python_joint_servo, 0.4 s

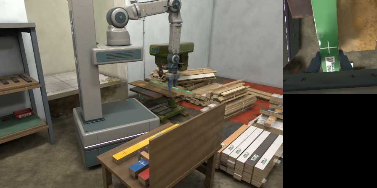R joints 1 73 0 110 -1 -3 -106, 457 -12 362, 0 0 -100, 96 26 0, 40. Torso joints 310. Base. Camera -356 -1255 831, 39 86 -33, 91 -42 -1
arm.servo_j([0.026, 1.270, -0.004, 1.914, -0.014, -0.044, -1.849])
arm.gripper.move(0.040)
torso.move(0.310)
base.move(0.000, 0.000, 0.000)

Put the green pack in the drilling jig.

arm.servo_j([-0.029, 1.349, 0.004, 1.666, -0.026, 0.119, -1.824])
arm.gripper.move(0.029)
